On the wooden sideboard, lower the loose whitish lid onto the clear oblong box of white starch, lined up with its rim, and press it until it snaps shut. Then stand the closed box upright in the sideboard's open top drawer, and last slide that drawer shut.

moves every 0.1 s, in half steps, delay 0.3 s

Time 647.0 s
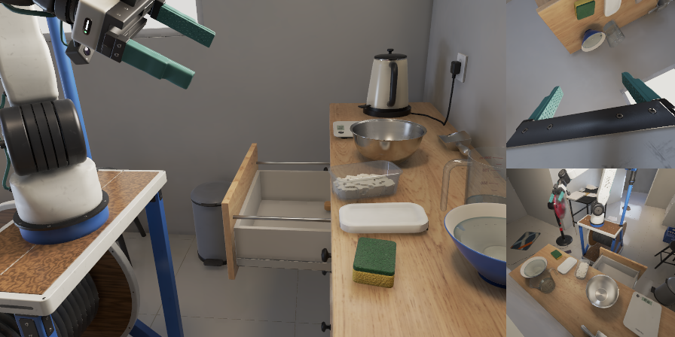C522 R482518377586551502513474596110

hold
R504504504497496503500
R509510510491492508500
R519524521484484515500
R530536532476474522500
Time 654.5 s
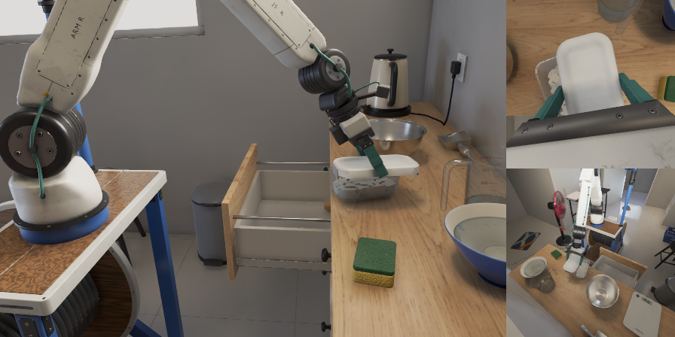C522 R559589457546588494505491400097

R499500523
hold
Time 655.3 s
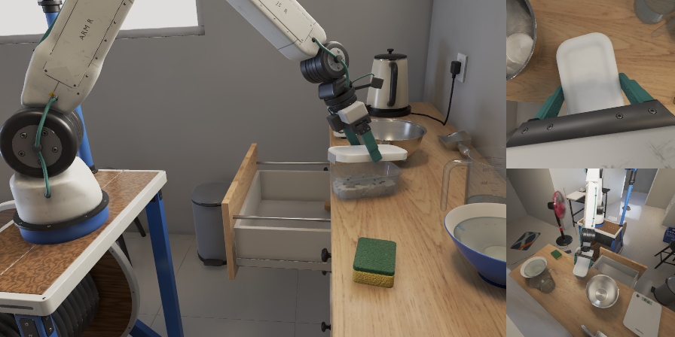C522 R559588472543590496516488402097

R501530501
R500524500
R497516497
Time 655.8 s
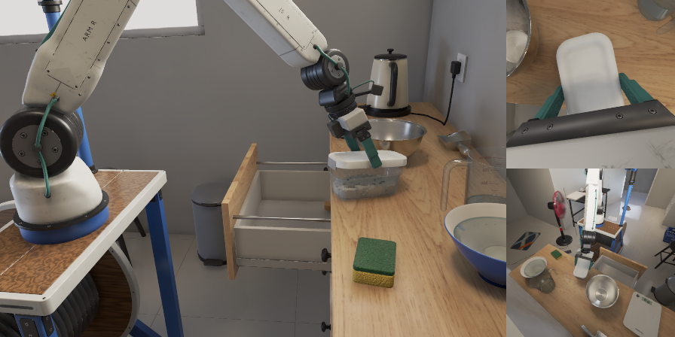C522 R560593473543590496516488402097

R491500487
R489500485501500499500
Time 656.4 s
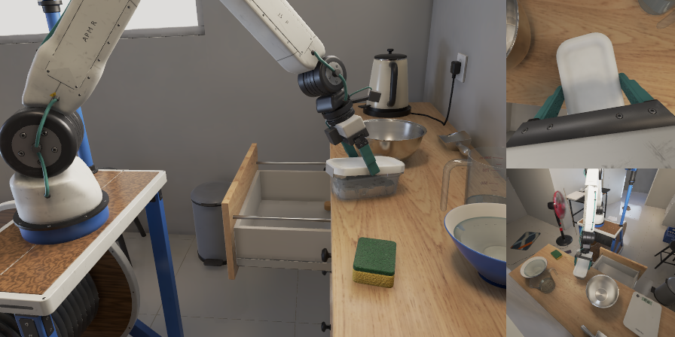C522 R558595470543590497516488402097

R500506500514500495500
R501506499510500496500
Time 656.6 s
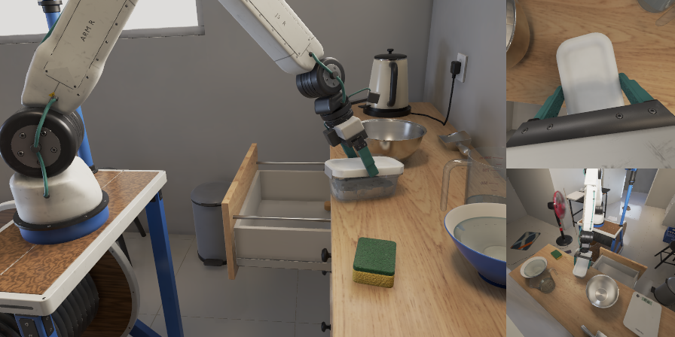C522 R557596469544590499516491402097

R500506497
hold
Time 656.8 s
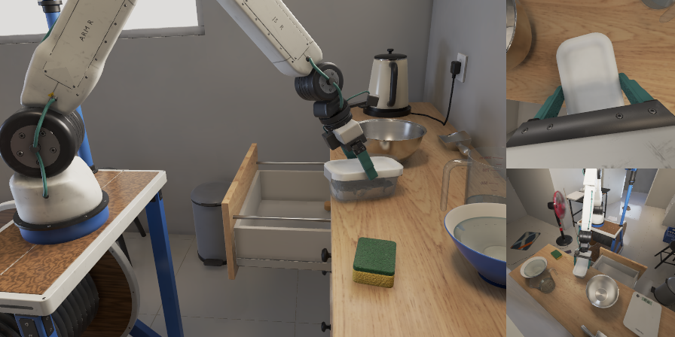C522 R557596469546589504516496401097

hold
R500500500
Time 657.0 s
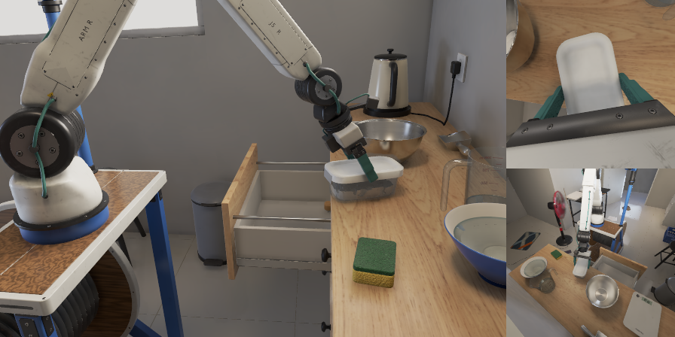C522 R557597469547588508516500401097

hold
hold
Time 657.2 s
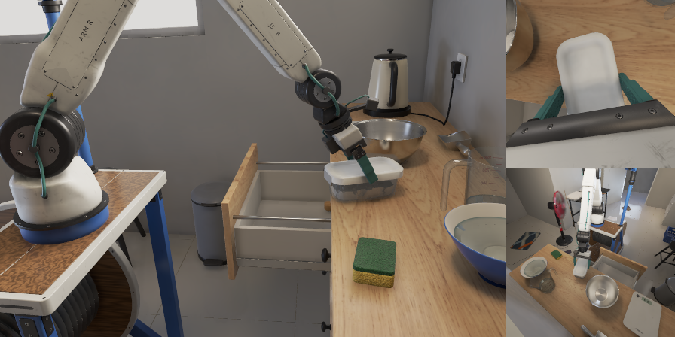C522 R557597469547588508516501401097

R500504500
R500512500
R500516500
R499522501
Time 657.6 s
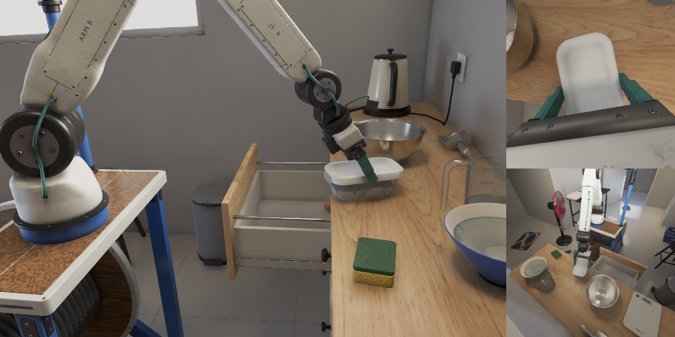C522 R557598469547588508516501401097

R500526500
R500532500
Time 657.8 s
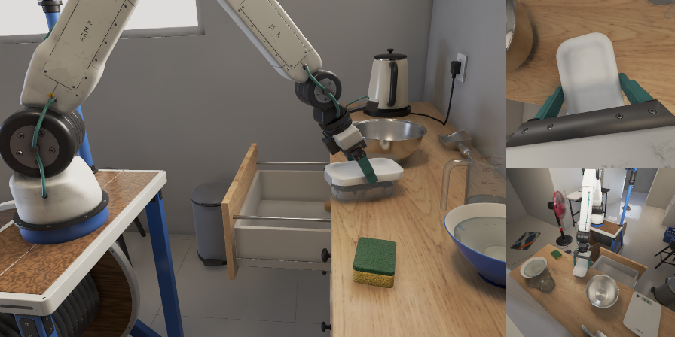C522 R557598469547588508516500401097

R500536500
hold
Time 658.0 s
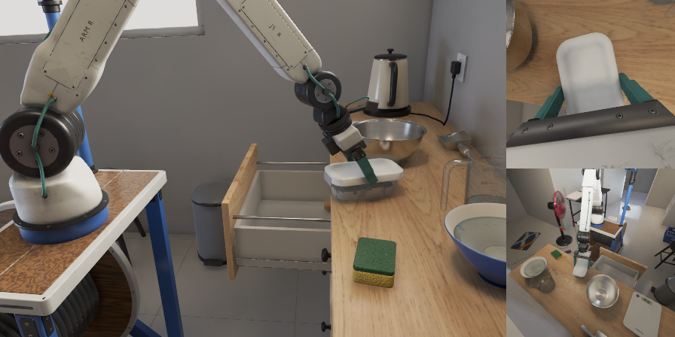C522 R557598469547588508516500401097

hold
R500512500499500501500
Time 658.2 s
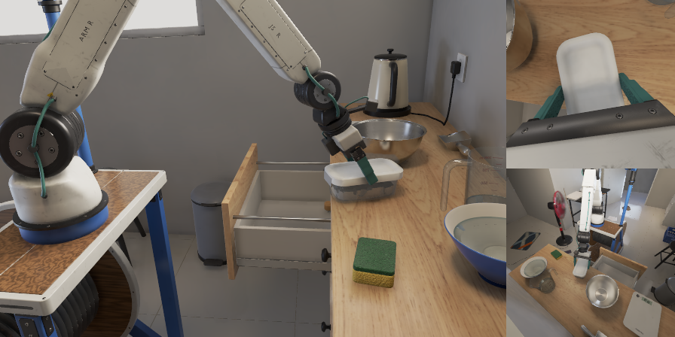C522 R557598469548587508516500401097

R500490500500500500500
R500466500
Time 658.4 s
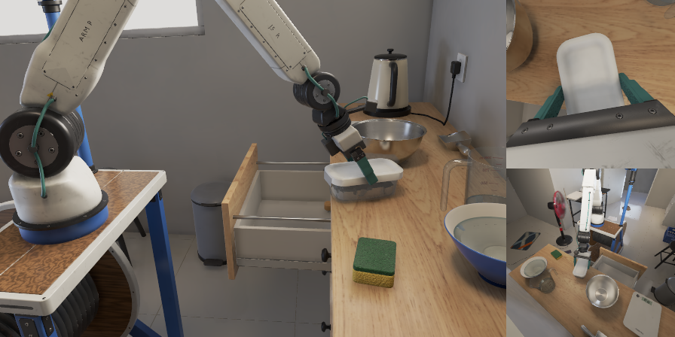C522 R557598469549587508516500401097

R501446499
R500448500
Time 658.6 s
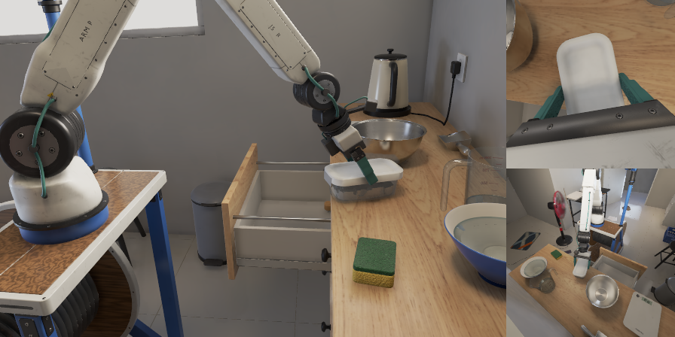C522 R557598469549587508516500401097

R500460500
R500478500
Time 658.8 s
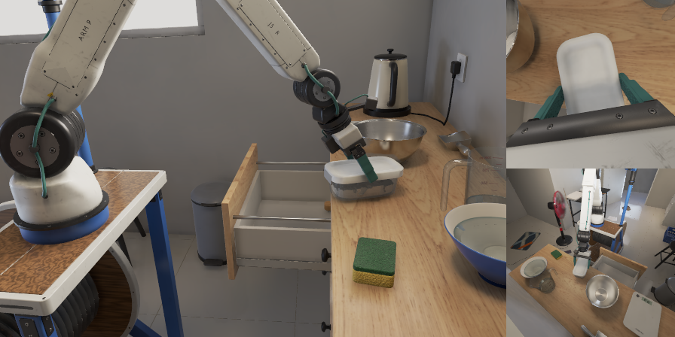C522 R557596469548587508516500401097

hold
R500498500
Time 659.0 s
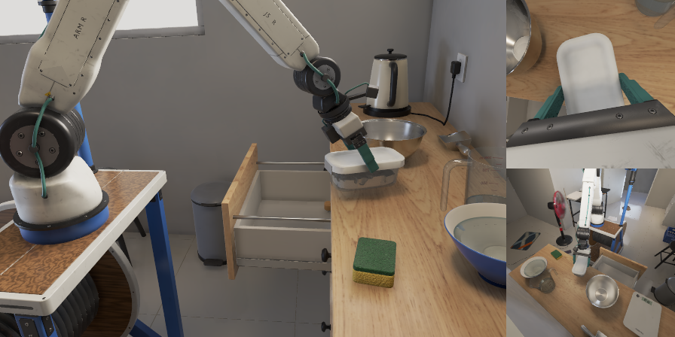C522 R557590469549587508516500401097

hold
R497494503500498500500
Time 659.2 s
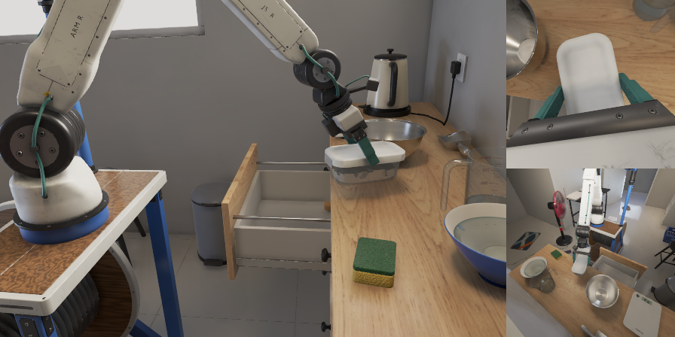C522 R557587469549587508516500401097

R489482518500490500500
R482468536500482500500
R475454553499472501500
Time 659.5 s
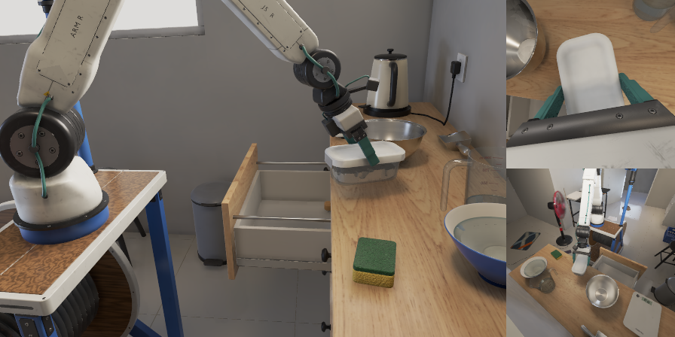C522 R557587469549587508516500401097

R471448562497466500500
R468450565499466499500
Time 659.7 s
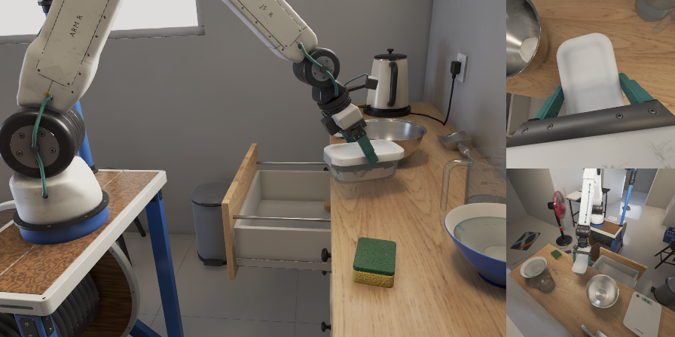C522 R556586470548587510519500402097

R468458565501466499500
R465466571503466500500
